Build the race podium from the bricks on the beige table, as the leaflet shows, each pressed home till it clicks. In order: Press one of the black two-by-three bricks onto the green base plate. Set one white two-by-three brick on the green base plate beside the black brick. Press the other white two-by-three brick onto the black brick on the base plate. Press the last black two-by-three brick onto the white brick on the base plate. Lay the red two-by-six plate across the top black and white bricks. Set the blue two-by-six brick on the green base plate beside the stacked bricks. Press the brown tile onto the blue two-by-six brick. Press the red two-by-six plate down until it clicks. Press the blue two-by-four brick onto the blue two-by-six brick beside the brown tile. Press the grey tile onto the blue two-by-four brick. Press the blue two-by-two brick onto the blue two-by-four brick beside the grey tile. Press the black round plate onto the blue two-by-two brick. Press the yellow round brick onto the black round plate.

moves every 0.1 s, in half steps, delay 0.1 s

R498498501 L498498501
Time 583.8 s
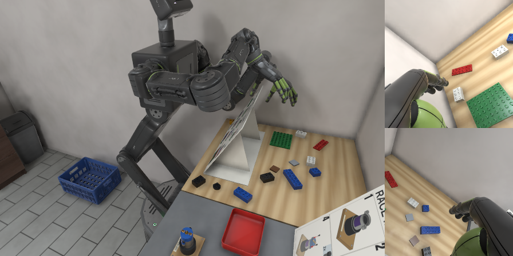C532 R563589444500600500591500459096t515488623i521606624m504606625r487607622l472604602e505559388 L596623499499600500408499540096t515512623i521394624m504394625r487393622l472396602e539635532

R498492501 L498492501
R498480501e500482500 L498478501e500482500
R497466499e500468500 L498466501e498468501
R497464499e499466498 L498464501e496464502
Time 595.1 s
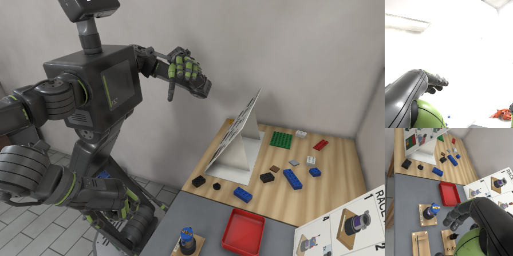C532 R450605326500600500588500548043t515518624i524576625m506576625r490540566l478539559e356560326 L483558394489554416461575553096t515512623i521394624m504394625r488393622l472396602e501601500

hold
hold
hold
hold
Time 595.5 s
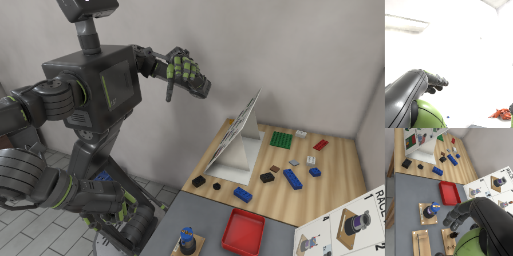C532 R449605325500600500588500547043t515518624i524576625m506576625r490540566l478539559e356560326 L482558392489554417461575553096t515512623i521394624m504394625r488393622l472396602e501601499

hold
L494516513503506509500
L488538526508512522500
L484566544515516535500
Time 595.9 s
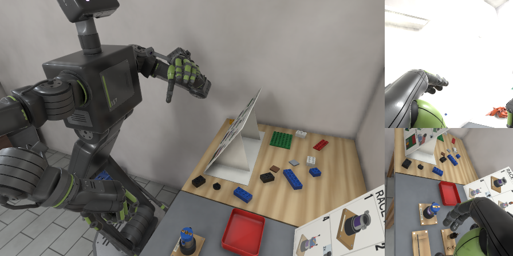C532 R449605325500600500588500548043t515518624i524576625m506576625r490540566l478539559e356560326 L482561394484555418459572556096t515512623i521394624m504394625r488393622l472396602e500601501

R500498506500498500500 L480586556518520542500
R508506522500490500500 L476598562517522547500
R517514541497480499500 L474606561517522547500
R529526562497466499500 L471606560517520545500
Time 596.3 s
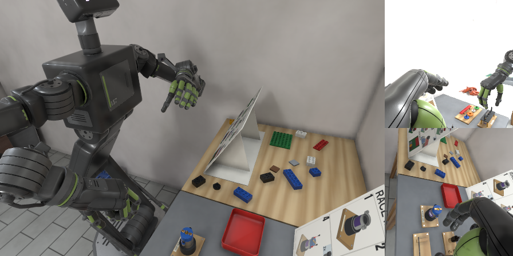C532 R450606328500600500585500552043t515518624i524576625m506576625r490540566l478539559e357560326 L476580406455555429448549571096t515512623i521394624m504394625r488393622l472396602e494607518

R540534579499456498500 L469608561515516541500
R544538590499452498500 L469610559514514537500
R544540590499450496500 L467608559513512536500
R545540592499448496500 L464608558512508532500
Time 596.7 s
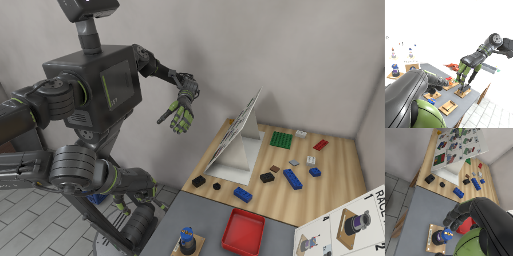C532 R459614345501600499564500577043t515518624i524576625m506576625r490540566l478539559e369563320 L468603419432545441446524581096t515512623i521394624m504394625r488393622l472396602e483610537

R545540592499448496500 L460610558511506530500
R544540595499450496500 L458612558510506526500
R543540593499450496500e610534497 L458610558510504522500
R545538592499450496500e615530506 L455608557511502517500
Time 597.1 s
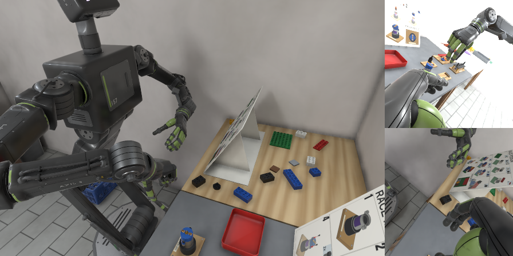C532 R469623364504600499531500595043t515518624i524576625m506576625r490540566l478539559e390570316 L459626431421533448446507584096t515512623i521394624m504394625r488393622l472396602e468613549

R546538590500450496500 L455606557510502515500
R544540590501450497500 L453608556509500514500
R544540590501450497500 L452608554510498509500
R544540590500450496500 L449606553511496507500
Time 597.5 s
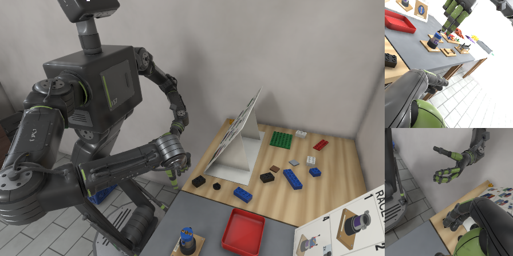C532 R480632384506600501493500600043t515518624i524576625m506576625r490540566l478539559e415577320 L449649443418527449446494584096t515512623i521394624m504394625r488393622l472396602e454615555

R544540590500450496500 L449606553510494505500
R544540590500450496500e606530573 L447606554511492500500
R544542588500450496500e601522582 L445604553512492498500
R540550579503454497500 L444602551513490495500
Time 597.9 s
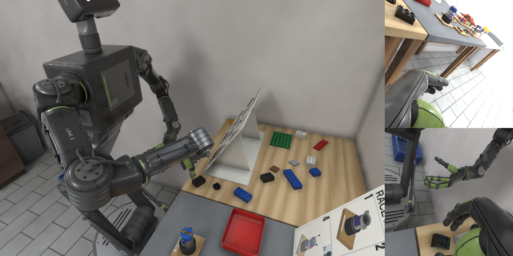C532 R490642403508600504457500590043t515518624i524576625m506576625r490540566l478539559e439586333 L439672454420528447442487580096t515512623i521394624m504394625r488393622l472396602e441617557

R531560567503462497500 L443604549516488492500
R517556541501478497500 L441602548518488491500e441510490
R506544517499490498500 L440602546517488489500e438512483
R501524502 L440602546520486486500e427514476
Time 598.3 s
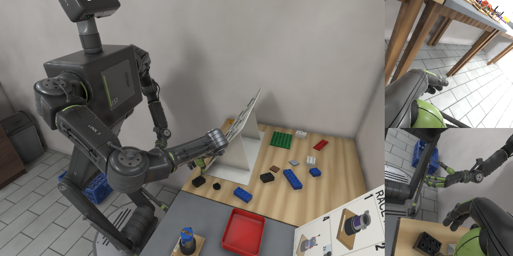C532 R496654415507600506437500578043t515518624i524576625m506576625r490540566l478539559e453592350 L428695465427538444434481573096t515512623i521394624m504394625r488393622l472396602e427619556

R497506499 L440600544522486483500e422514469
L440598544523484483500e421514459
R497498499 L444590538522486483500e424516451
L454570530519488487500e443514455
